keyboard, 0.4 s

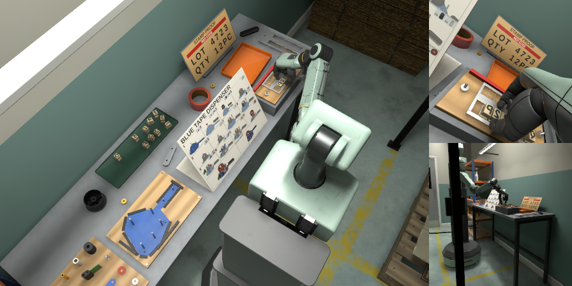R 272 1336 1086, -2 100 1, -78 -2 63, 13, tips 20 34 149, 20 79 151, 8 52 84, -13 48 77. Base. Camera 2296, -2 87 50, 100 2 0

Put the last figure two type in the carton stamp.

> a8 r40 e2 thumb 0 -1 0 middle 0 0 2 ring 0 0 2
